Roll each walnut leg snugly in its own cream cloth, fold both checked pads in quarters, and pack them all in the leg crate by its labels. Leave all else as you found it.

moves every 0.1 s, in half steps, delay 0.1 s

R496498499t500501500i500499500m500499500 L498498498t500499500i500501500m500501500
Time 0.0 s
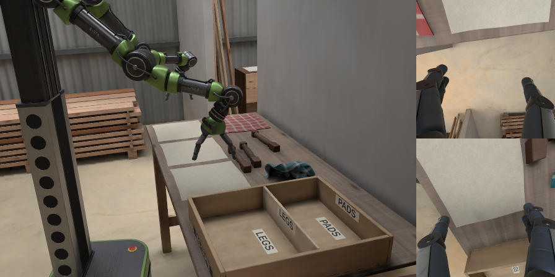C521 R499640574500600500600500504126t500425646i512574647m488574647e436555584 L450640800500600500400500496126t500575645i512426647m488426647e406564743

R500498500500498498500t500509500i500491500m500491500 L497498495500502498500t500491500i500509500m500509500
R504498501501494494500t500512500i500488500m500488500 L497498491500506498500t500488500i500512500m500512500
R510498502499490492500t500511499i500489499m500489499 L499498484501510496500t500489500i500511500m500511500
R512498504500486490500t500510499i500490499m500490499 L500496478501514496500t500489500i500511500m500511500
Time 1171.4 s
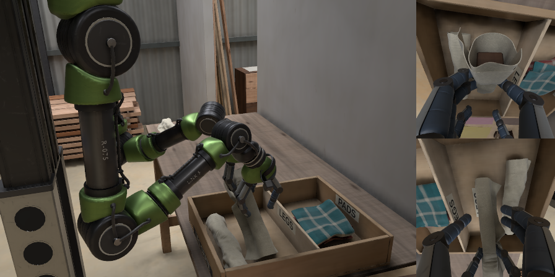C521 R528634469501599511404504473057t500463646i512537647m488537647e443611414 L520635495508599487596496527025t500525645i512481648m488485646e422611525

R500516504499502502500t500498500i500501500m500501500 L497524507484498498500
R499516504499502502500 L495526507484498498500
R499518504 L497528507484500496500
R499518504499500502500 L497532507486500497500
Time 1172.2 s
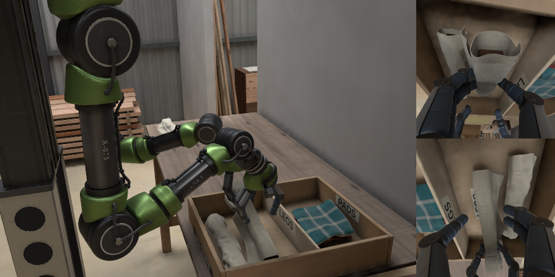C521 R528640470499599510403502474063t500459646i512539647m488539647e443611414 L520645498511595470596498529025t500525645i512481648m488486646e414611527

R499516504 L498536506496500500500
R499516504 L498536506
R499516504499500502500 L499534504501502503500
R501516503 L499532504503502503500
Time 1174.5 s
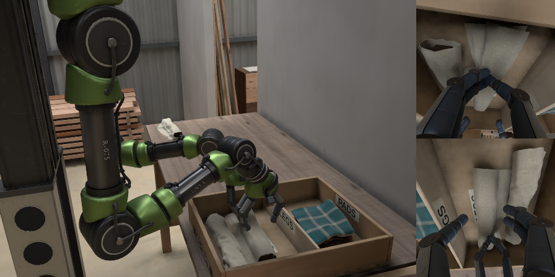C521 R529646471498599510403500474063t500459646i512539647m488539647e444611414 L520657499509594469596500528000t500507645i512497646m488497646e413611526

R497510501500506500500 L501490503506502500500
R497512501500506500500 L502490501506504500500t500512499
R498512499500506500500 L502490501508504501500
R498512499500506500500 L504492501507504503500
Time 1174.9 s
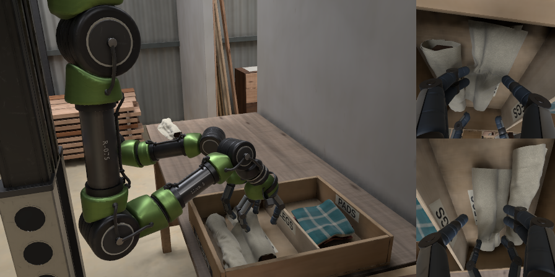C521 R529648472498599510403500477063t500459646i512539647m488539647e444611414 L520656500508595471596500527059t500539646i512463647m488463647e414611526

R497512501500506500500 L504494501507504503500
R497512501 L504496500508504501500
R497512501 L504498500510504502500
R497512501500502500500 L504498500510504502500
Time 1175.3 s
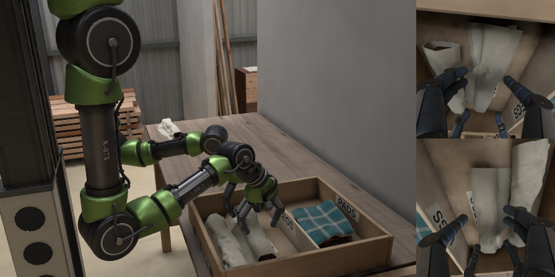C521 R529650472498599510402500480063t500459646i512539647m488539647e443611414 L521655500506597475597500524063t500541646i512461646m488461647e416611526

R497512501 L503500499512504503500
R497512501 L504500500512504503500
R497514501 L505500498512504503500
R499514502 L505502498510504502500
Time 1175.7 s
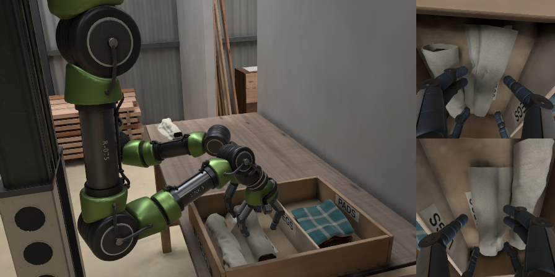C521 R529652472498599510402500481063t500459646i512539647m488539647e443611413 L522655500504598481598500522063t500541646i512461646m488461647e419611526

R499512502 L504502500510502502500
R499510502 L504502500508502501500
R497508501 L504502500508502501500
hold
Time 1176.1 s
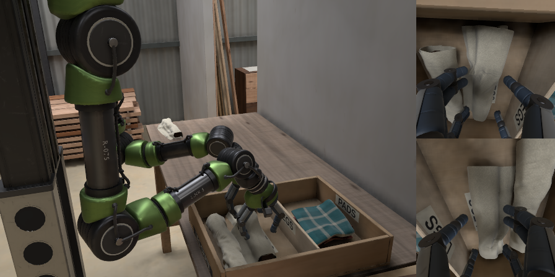C521 R529655472498599510402500481063t500459646i512539647m488539647e443611413 L523655500503599487598500520063t500541646i512461646m488461647e421611525

L500502500504502501500
hold
R497500501
hold
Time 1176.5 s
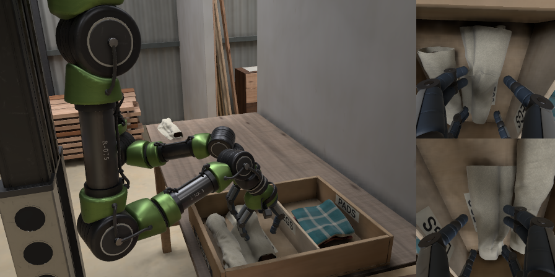C521 R529655472498599510402500481063t500459646i512539647m488539647e443611413 L524656500502599490598500519063t500541646i512461646m488461647e422611525

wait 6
R498500499
R498502499 L498500499
R498506499 L498504499
R498510499 L498508499
R498512499 L498512499
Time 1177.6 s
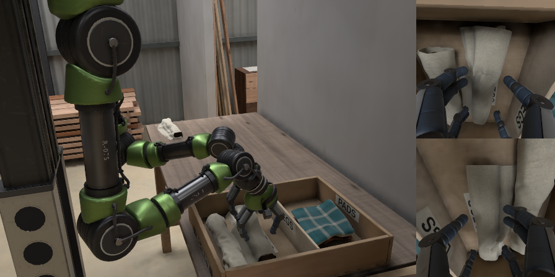C521 R529656472498599510402500481063t500459646i512539647m488539647e443611413 L524656500502599490598500519063t500541646i512461646m488461647e422611525

R498512499 L498514499
R498512499 L498514499
R500514500 L499514502
R500514500 L499514502
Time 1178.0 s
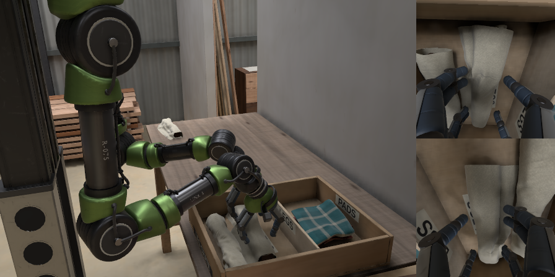C521 R529658472498599510402500481063t500459646i512539647m488539647e443611413 L524658500502599490598500519063t500541646i512461646m488461647e422611525

R500514500 L500514500
R498514499 L498512499
R498514499 L498512499
R498514499 L498514499
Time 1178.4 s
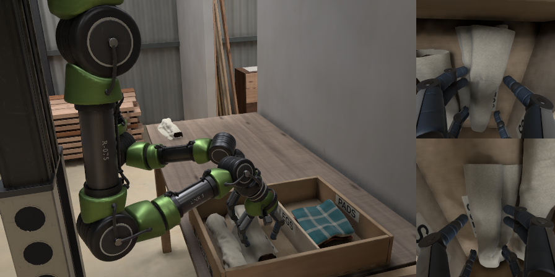C521 R529661472498599510402500481063t500459646i512539647m488539647e443611413 L524661500502599490598500519063t500541646i512461646m488461647e422611525

R498512499 L500514500
R498510499 L500512500
R498508499 L500508500
hold
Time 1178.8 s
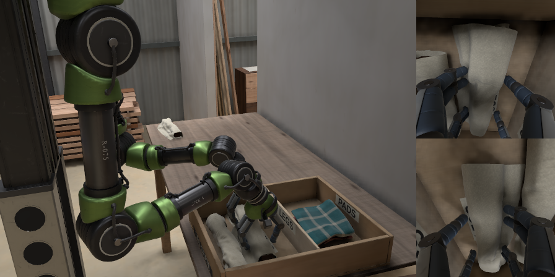C521 R529663472498599510402500481063t500459646i512539647m488539647e443611413 L524663500502599490598500519063t500541646i512461646m488461647e422611525

hold
hold
Rt500502500i500497500m500497500 Lt500497500i500502500m500503500
Rt500505500i500495500m500495500 Lt500495500i500505500m500505500
Ri500495500m500495500 Lt500495500m500505500
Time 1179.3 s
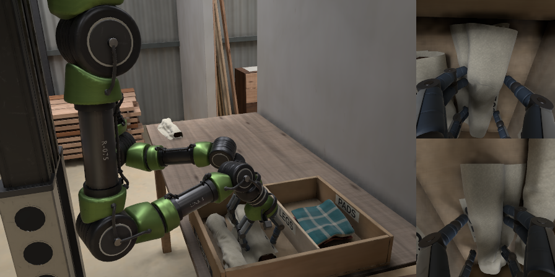C521 R529664472498599510402500481062t500460646i512539647m488539647e443611413 L524664500502599490598500519062t500540646i512461646m488461647e422611525

Rt500505500i500495500m500495500 Lt500495500i500505500m500505500
Rt500505500i500495500m500495500 Lt500495500i500505500m500505500
Rt500505500i500495500m500494500 Lt500495500i500505500m500505500
Rt500506500i500494500m500494500 Lt500495500i500505500m500505500
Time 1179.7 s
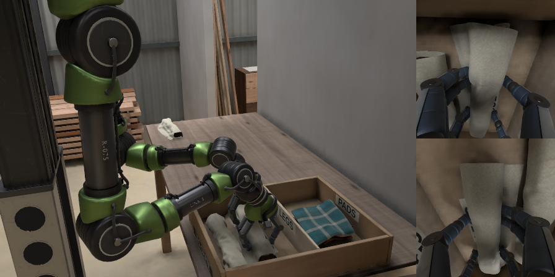C521 R529664472498599510402500481050t500466646i512533647m488533647e443611413 L524664500502599490598500519050t500534646i512467647m488467647e422611525

Rt500506500i500494500m500494500 Lt500495500i500505500m500505500
Rt500506500i500494500m500494500 Lt500495500i500505500m500505500
Rt500506500i500494500m500494500 Lt500495500i500505500m500505500
Rt500506500i500494500m500494500 Lt500495500i500505500m500505500
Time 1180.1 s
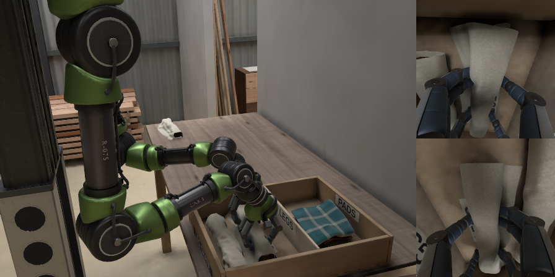C521 R529664472498599510402500481036t500473646i512526647m488526647e443611413 L524664500502599490598500519039t500528646i512472647m488473647e422611525

Rt500506500i500494500m500494500 Lt500495500i500505500m500505500
Rt500507499i500494499m500493499 Lt500495500i500505500m500505500
Rt500502499i500493499m500493499 Lt500494500i500505500m500506500
Ri500492499m500497499 Li500506500
R499500502t500505499i500496499m500496499 Lt500498499i500507499m500507499
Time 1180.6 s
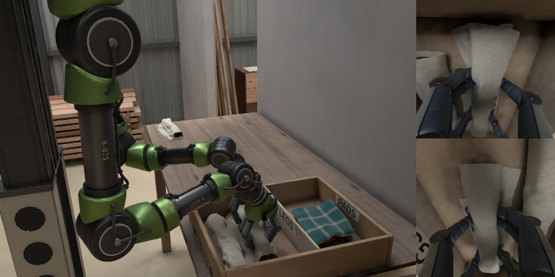C521 R529664472498599510402500481031t500474647i512522648m488522648e443611413 L524664500502599490598500519030t500524647i512477647m488476648e422611525

Rt500511497i500494498m500493498 Li500507499m500503499
Rt500515495i500491496m500490496 Lt500494498i500504498m500504498
Rt500517494i500489496m500488496 Lt500489497i500507498m500507498
Rt500516495 Lt500484495i500510496m500511496
Lt500483495i500512496m500513496
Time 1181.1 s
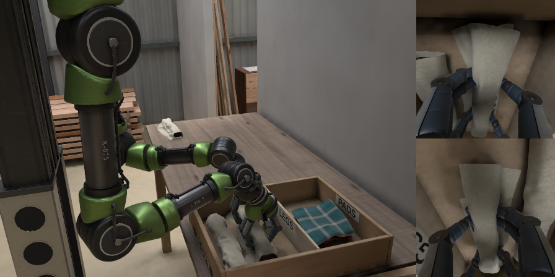C521 R529664472498599510402500481030t500476646i512522647m488523647e443611413 L524664500502599490598500519030t500524646i512478647m488477647e422611525

Lt500484495
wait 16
R498494499501500498500 L498494499501498498500
R501488498501498496500 L499488497501498496500
R503480497502496494500 L501478496500496494500
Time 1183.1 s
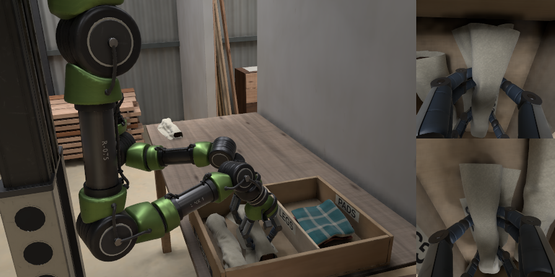C521 R529663472498599510402500481030t500476646i512522647m488523647e443611413 L524663500502599490598500519029t500524646i512478647m488477647e422611525

R506472496501496492500 L502472494501496492500
R508470497502496490500 L504470495502494490500
R509472495502494490500 L505472493503494488500
R509474495503494488500 L505474493503494488500
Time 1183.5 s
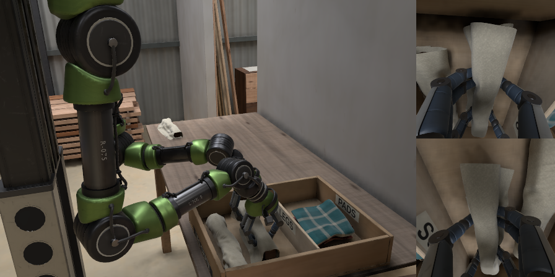C521 R530659472503599511402505478030t500476646i512522647m488523647e442611412 L525659499507599491597495522029t500524646i512478647m488477647e421611525

R509476493503494488500 L504476491503494488500
R509478493503494486500 L504478491503494486500
R510480491503494486500 L504480491503494486500
R507486492503496488500 L504486491503496488500
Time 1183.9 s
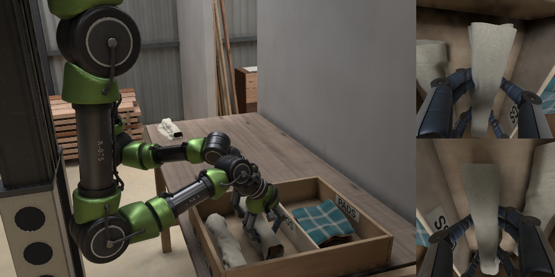C521 R533656471509599513404512475030t500476646i512522647m488523647e440610411 L526656498515599493596487525029t500524646i512478647m488477647e420611526

R505490493502496490500 L501490492501496492500
hold
hold
L500498500501500498500
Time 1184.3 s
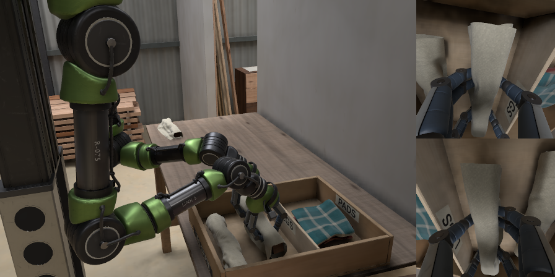C521 R534654470514598514405517473029t500476646i512522647m488522647e437610410 L526654497519598494595483527029t500523646i512478647m488477647e419611526

R498498499
L498498499
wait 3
L498500499
R494502498 L496504499
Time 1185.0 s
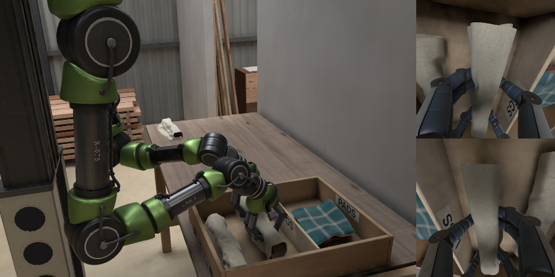C521 R534654470514598514405517473029t500476646i512522647m488522647e437610410 L527654497520598494595482526029t500523646i512478647m488477647e418611526

R493506497 L493506497
R489508496 L491508496
R488510497 L488508497
R488510497 L488510497
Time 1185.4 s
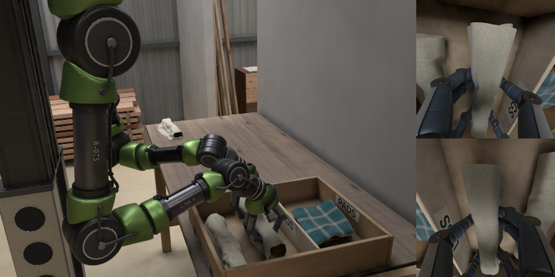C521 R533655469514598514405517473029t500476646i512522647m488522647e436610409 L526655496520598494595482526029t500523646i512478647m488477647e418611526

R488510497 L488510497
R489508496 L489510496
R487508495 L489508496
R487508495 L487508495
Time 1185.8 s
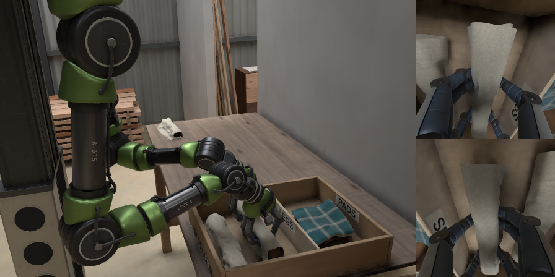C521 R531657469514598514405517473029t500476646i512522647m488522647e435609408 L524657496520598494595482526029t500523646i512478647m488477647e417611527

R486508497 L486508497
R486508497499500502500 L486508497499500502500
R488508497500500504500 L488508497499498504500
R488506497500500506500 L488508497498498506500
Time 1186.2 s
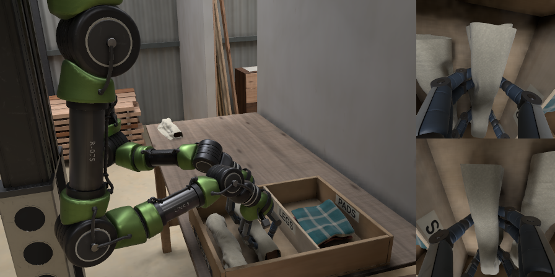C521 R529659468513598514405517473029t500476646i512522647m488522647e434609407 L522659495519598494595483526029t500523646i512478647m488477647e415611528

R488506497500500506500 L488508497500500506500
R486506497497500507500 L488506497499500508500
R486506497497500507500 L489506496499500508500
R486506497497500507500 L486506497497500507500
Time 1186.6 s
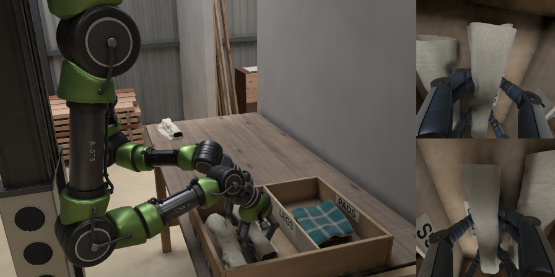C521 R528660468509599513404513473029t500476646i512522647m488522647e434609407 L520660495515599493595487527029t500523646i512478647m488477647e415611528

R486506497499500508500 L488506497496500509500
R488506497498500510500 L486506497496500509500
R488506497497500512500 L488506497497500512500
R488506497497500512500 L486506497497500512500
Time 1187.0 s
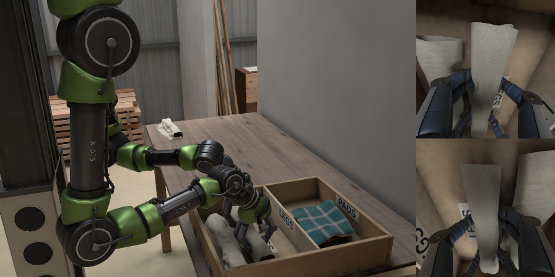C521 R526662467504599512404507473029t500476646i512522647m488522647e434609408 L518662494510599492596493527029t500523646i512478647m488477647e416611527

R488506497496500511500 L488506497497500514500
R488506497495498513500 L488506497497500514500
R488504497497498514500 L488506497497500512500
R490502498497500512500 L491504496496500509500
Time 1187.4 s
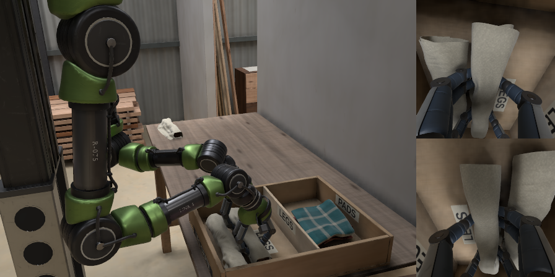C521 R524663467497599510404500473029t500476646i512522647m488522647e436610409 L516663494502599490596501527029t500524646i512478647m488477647e418611526

L494502498497500507500
R496500500499500504500
hold
hold
